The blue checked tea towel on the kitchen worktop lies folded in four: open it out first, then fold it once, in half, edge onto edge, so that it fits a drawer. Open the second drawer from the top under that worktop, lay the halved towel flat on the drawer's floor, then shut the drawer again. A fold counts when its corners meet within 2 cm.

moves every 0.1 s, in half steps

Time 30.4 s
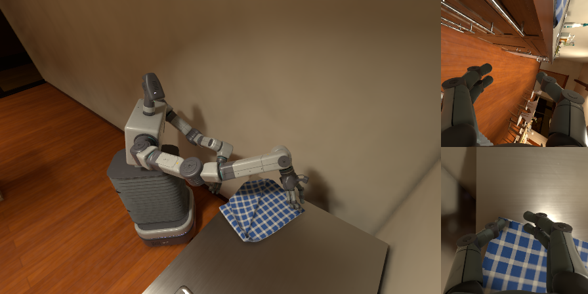C539 R577695383535581453435485426030t500476645i512523647m488523646e462660405 L480717424469550419482413453074t500546646i512455647m488455647e442717546

hold
hold
hold
R493502503 L517498504489490502500t500506500i500494500m500494500e505506518
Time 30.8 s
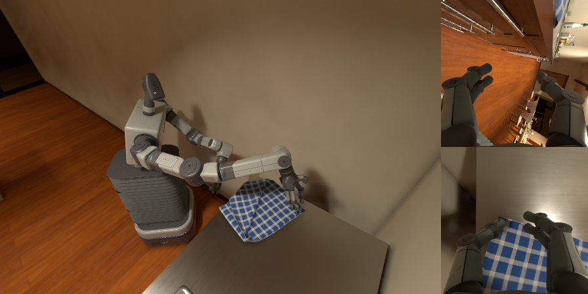C539 R577695383535581453435485426030t500476645i512523647m488523646e462660405 L480717424469549419482413454075t500546646i512455647m488455647e442717546

R492510505 L536500504475480505500t500507500i500493500m500493500e508514539
R491516506 L546502506468474508500e509518549
R493514507 L544498505468474508500e504516541
R492512505 L540500505468474508500e489524524
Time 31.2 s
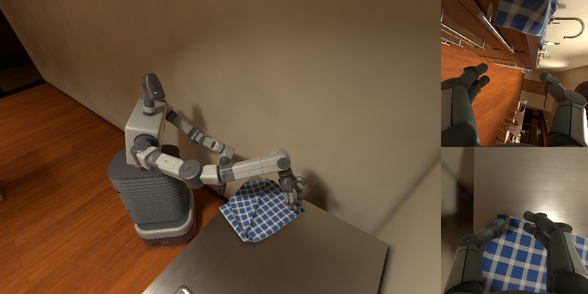C539 R576699384535581453435485426030t500476645i512523647m488523646e461662403 L490717425483529406494404471087t500553646i512448647m488448647e444721555

R493512503 L539498502468474505500e474532507
R493516503 L544500502469474504500e468534494
R493522503 L548500503467474502500e477524495
R495522504 L549500501468476501500e486514496
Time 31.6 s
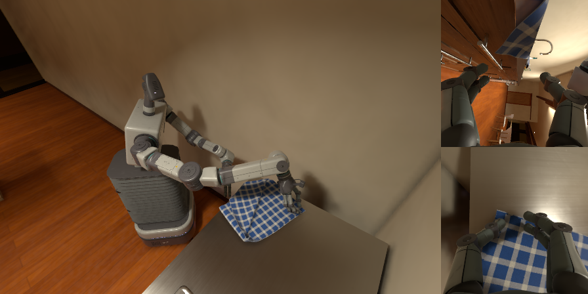C539 R575703384535581453435485426030t500476645i512523647m488523646e461664402 L500718425500507400500400493088t500553646i512448647m488448647e438727556

R496518502 L544498502471476500500e486510488
R496510502 L525498502481484500500
L506496502
hold
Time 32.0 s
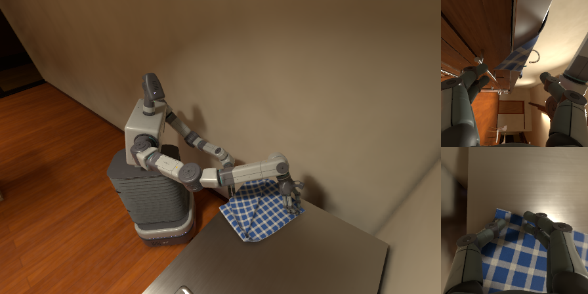C539 R575705384535581453435485426030t500476645i512523647m488523646e460665401 L505717425509496400500400504088t500553646i512448647m488448647e436729555

hold
hold
hold
Rt500499501
L497496501
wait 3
R497500501498496503500t500505500i500495500m500495500 L502496494
R497500501494490506500 L504496486e513480487
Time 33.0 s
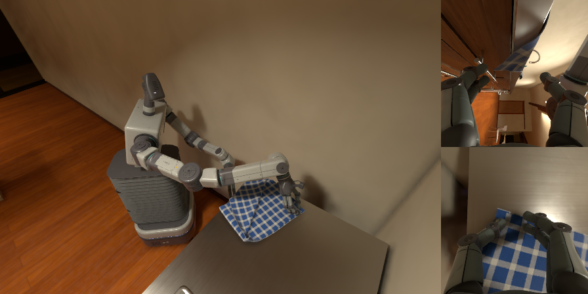C539 R576705384535581453437484424025t500479646i512521647m488521646e460666401 L506717423509496400500400504088t500553646i512448647m488448647e436729554

R497500501493488507500t500505500i500495500 L505496482e519476486
R496500499495488508500t500505500i500495500m500495500 L505496482e519474486
R496500502495488508500t500505500i500495500m500495500 L505496482e516476482
R496498502492486509500t500504500i500495500m500495500 L507496483e515476481
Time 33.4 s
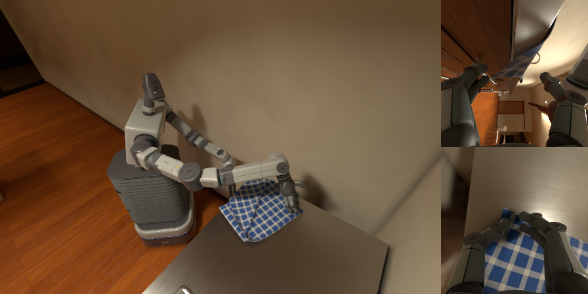C539 R576705384535581453444478420013t500485645i512515647m488516647e461665402 L508717419509496400500400504088t500553646i512448647m488448647e439724552

R496500502491482511500t500504500i500495500m500495500 L507496483e513476480
R497500501491480513500t500504500i500495500m500495500 L504496483e510476480
R496498499491478513500t500504501i500495500m500495500
R496498499490480512500t500503501i500495500m500495500 L498496499
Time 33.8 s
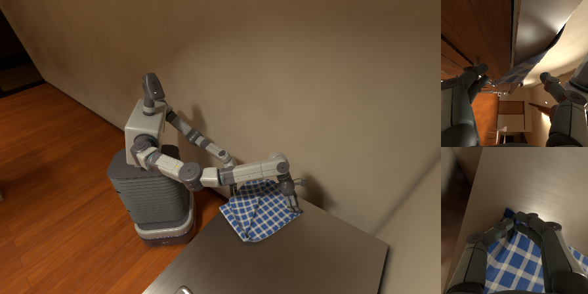C539 R576705385535581453458469415003t500490645i512509647m488511647e461665402 L509718416509496400500400504088t500553646i512448647m488448647e441721549

R496500499493486507500t500504501i500495500m500494500
R497500501t500505500i500494500m500494500
Rt500506500i500494500m500493500
Rt500506500i500494500m500497499
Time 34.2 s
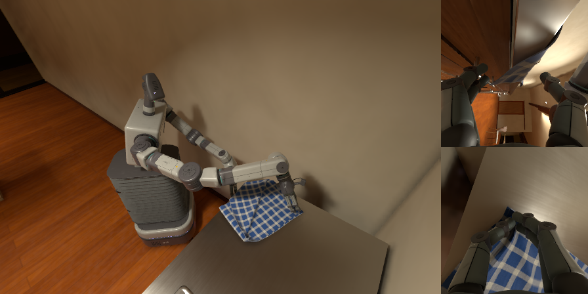C539 R576705385535581453463466414000t500493647i512504647m488509649e460665402 L509717416509496400500400504088t500553646i512448647m488448647e442721549

Rt500506497i500496498m500493497
Rt500511494i500493496m500488495
Rt500514493i500490495m500485494
hold
hold
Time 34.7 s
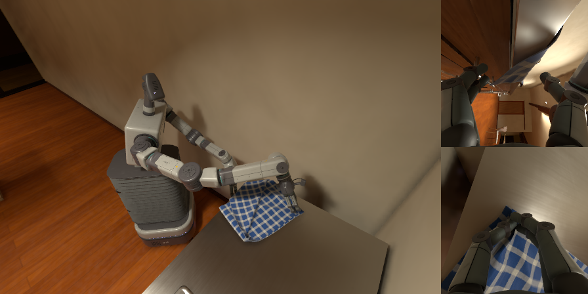C539 R575705384535581453463466414000t500495646i512501646m488509648e460665402 L509717416509496400500400504088t500553646i512448647m488448647e442721549

hold
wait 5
R497486505 L497490505t500493500i500504500m500504500
R493470507 L496484507
R492458509 L495478508i500504500m500504500
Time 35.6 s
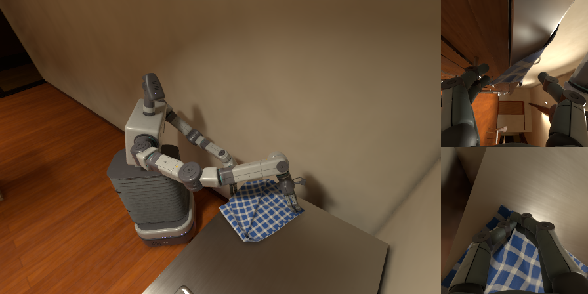C539 R575704385535581453463466414000t500495646i512501647m488509648e460664402 L509716417509496400500400504080t500548646i512451647m488451647e442721550

R490456508 L492478509t500499500i500504500m500504500
R490458508 L489480510i500504500m500504500
R491460506 L488484511t500500499i500504500m500504500
R491460506 L487486513t500498500i500505500m500505500
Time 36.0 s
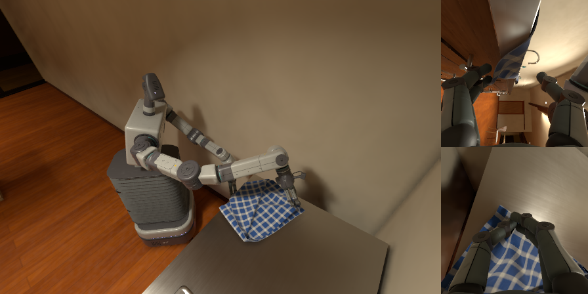C539 R574695386535581453463466414000t500495646i512501646m488509648e460661401 L507713418509497400500400503075t500547646i512455647m488455647e443721553

R493462507 L486486515t500497500i500505500m500505500
R494472506 L486486515t500497500i500505500m500505500
L487488513t500497500i500505500m500505500
L488490511t500496500i500505500m500505500
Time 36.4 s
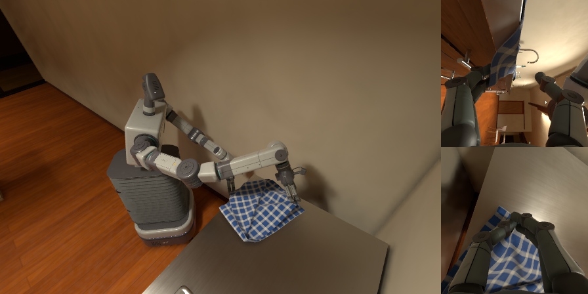C539 R573691386535581453463466414000t500495646i512501646m488509648e460659401 L505711421509497400500400504066t500544646i512461647m488461647e443723557

L488490511t500495500i500505500m500505500
R496496502 L488490511t500495500i500505500m500505500
L489490510t500495500i500505500m500505500
L490494508t500495500i500505500m500505500
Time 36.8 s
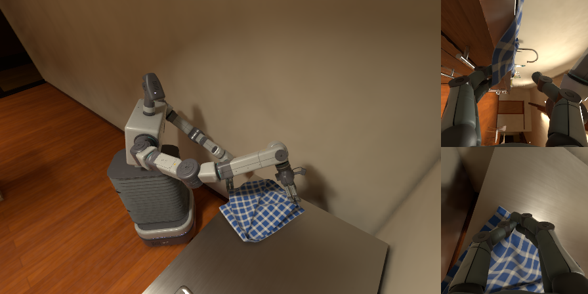C539 R573691386535581453463466414000t500495646i512501646m488509648e460659401 L503710422509496400500400504055t500538646i512466647m488466647e443724560

L490494508t500495500i500505500m500505500
L489494510t500495500i500506500m500506500
L490492508t500495500i500506500m500506500
L491494506t500494500i500506500m500506500
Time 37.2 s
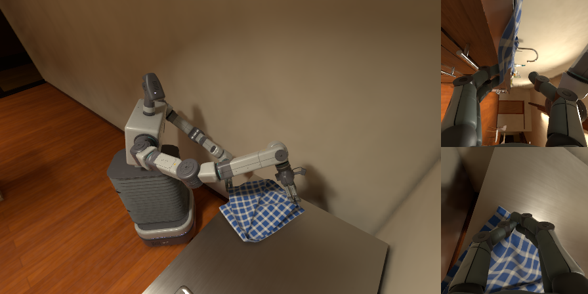C539 R573691386535581453463466414000t500495646i512501646m488509648e460659401 L502709424509497400500400503042t500532646i512473647m488473647e443725562

L495494504t500494500i500506500m500506500
Lt500494500i500506500m500506500
Lt500494500i500506500m500506500
Lt500494500i500506500m500506500
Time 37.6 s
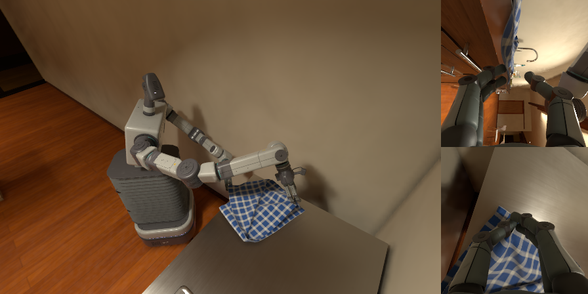C539 R573691386535581453463466414000t500495646i512501646m488509648e460659401 L502709424509496400500400504028t500525646i512480647m488480647e443725562

L496496502t500494500i500506500m500506500
Lt500494500i500506500m500506500
Lt500494500i500506500m500506500
Lt500494500i500506500m500506500
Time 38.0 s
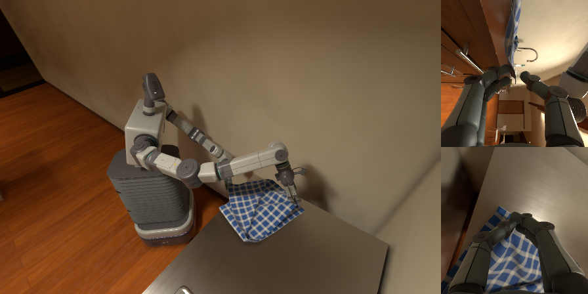C539 R573691386535581453463466414000t500495646i512501646m488509648e460659401 L501709424509496400500400504014t500517646i512486647m488486647e443725562

Lt500494500i500506500m500506500
L495496504t500494500i500506500m500506500
Lt500494500i500506500m500506500
Lt500494499i500506499m500506499
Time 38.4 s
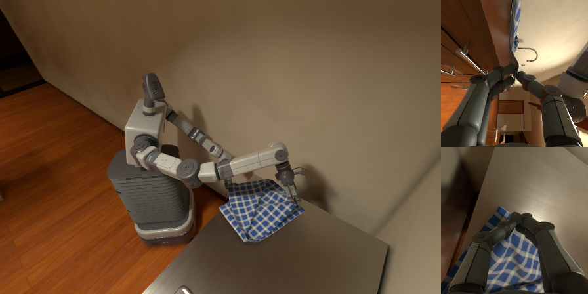C539 R573691386535581453463466414000t500495646i512501646m488509648e460659401 L501709424509496400500400504000t500510646i512493647m488493647e443725562

Lt500494499i500507499m500507499
Lt500497499i500504499m500504499
Lt500493497i500506497m500506497
Lt500488495i500509496m500509496
Lt500485494i500511495m500512495
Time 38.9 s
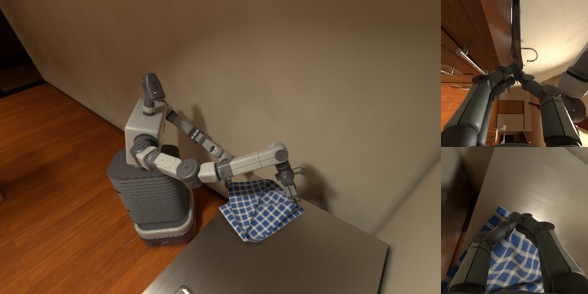C539 R573691386535581453463466414000t500495646i512501646m488509648e460659401 L501709424509496400500400504000t500510646i512495647m488495647e443725562

Lt500486494i500511495m500511495
hold
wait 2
L496496502e504494501
hold
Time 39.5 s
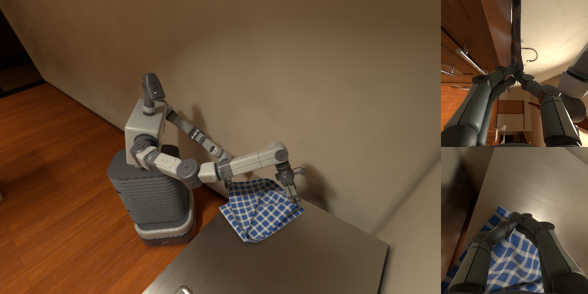C539 R573691386535581453463466414000t500495646i512501646m488509648e460659401 L501709424509496400500400504000t500510647i512495647m488495647e443725562

L496496502
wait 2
R496488502 L496490502
R494472501e503476517 L494474501501500498500e495474492
R493450503501500498500e500452526 L494454501e488450490
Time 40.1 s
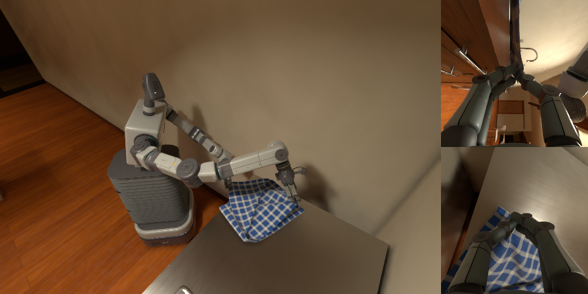C539 R573690386535581453463466414000t500495646i512501646m488509648e460658402 L501708424509497400500400503000t500510647i512495647m488495647e443723563

R492432502e498436532 L492436502499500497500e484432487
R491436503e503440540 L491440503e484434487
R496450502e506446542 L498448503e484438485
R501460503e506450542 L502458504e482442484
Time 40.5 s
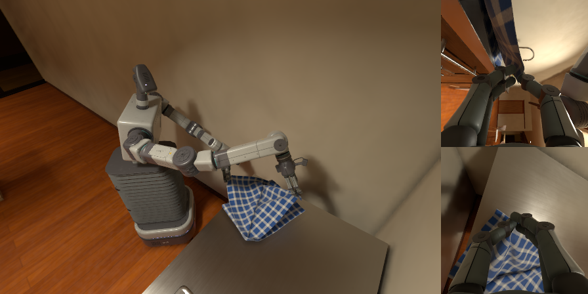C539 R572676386536581453463467414000t500495646i512501646m488509648e458645407 L500696424509496400499400503000t500510647i512495647m488495647e440710561

R499462502e505450544 L501460503e480444482
R498458503498500499500e505450547 L497458501e480442482
R496458502498500499500e507448555 L496458502e482442481
R496470502e509450563 L498466503e480446480
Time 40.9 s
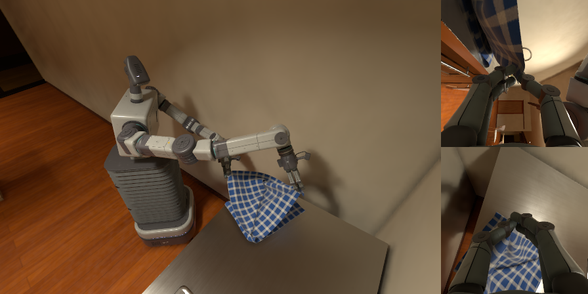C539 R573669386536581453463466414000t500495646i512501646m488509648e458634414 L501688424509496400499400504000t500510647i512495647m488495647e437698559

Re510464561 L501482503501500503500e482460481
R497498505499500502500e510486543 L499496502e490480486
R496508502
hold
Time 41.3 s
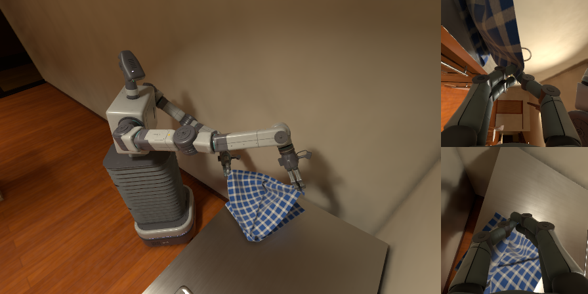C539 R574668386535581453463466414000t500495646i512501646m488509648e459629421 L501686424509497400501400503000t500510647i512495647m488495647e434693557

hold
hold
hold
hold
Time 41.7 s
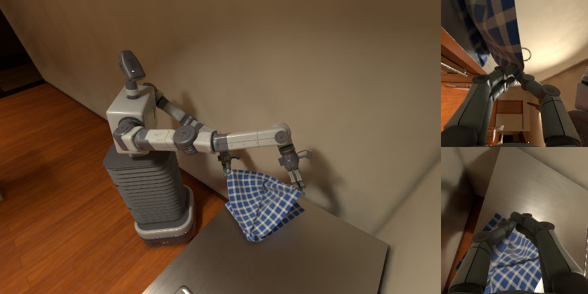C539 R574668386535581453463465414000t500495646i512501646m488509648e459629421 L501686424509497400501400503000t500510647i512495647m488495647e434694557

hold
hold
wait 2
R489464488495498490500 L507458504499494490500
R484436473489498481500e466492425 L516422508500490481500
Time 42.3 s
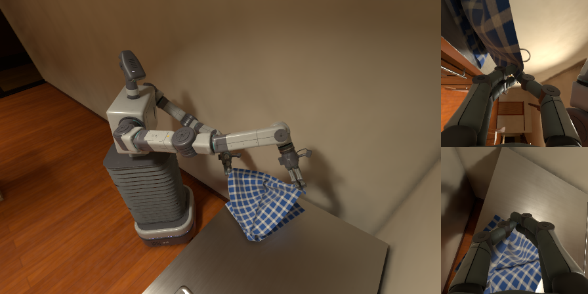C539 R574664385539578451462465414000t500495646i512501646m488509648e458630417 L503681424511496401496400503000t500510647i512495647m488495647e435693558

R480420461486496474500e458484418 L519398508502488475500
R484418463484496473500 L519394508503486473500
R486414460483496472500 L525388509501486472500
R487410458481496471500 L527384510501486472500
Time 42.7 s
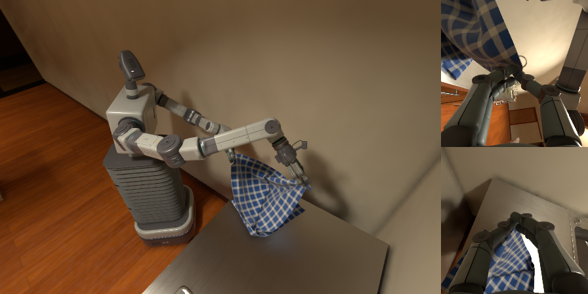C539 R571647376554563444457463418000t500495646i512501646m488509648e448626400 L508660426519495402477403500000t500509647i512495647m488495647e441684561

R487412458483496472500 L525386509501484472500e524454492
R485412457483496472500 L522386510500484471500e519456489
R483412453482496469500 L522386510500484471500
R481412452483494467500 L521388511501484472500
